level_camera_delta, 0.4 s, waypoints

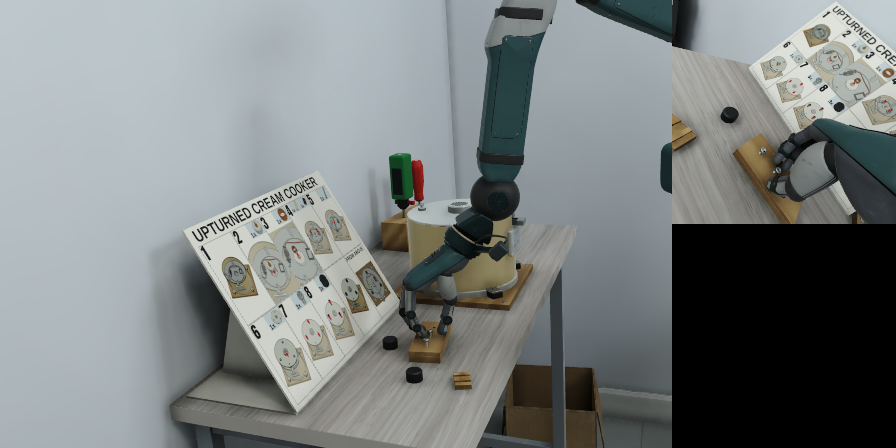R 112 465 1074, 0 100 0, -100 0 8, 17, tips 15 30 125, 24 63 126, 6 62 125. Base. Camera 499, -2 25 97, 100 10 0

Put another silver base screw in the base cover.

R500501500500500500490t500507499i500495500m500495500 B500500500
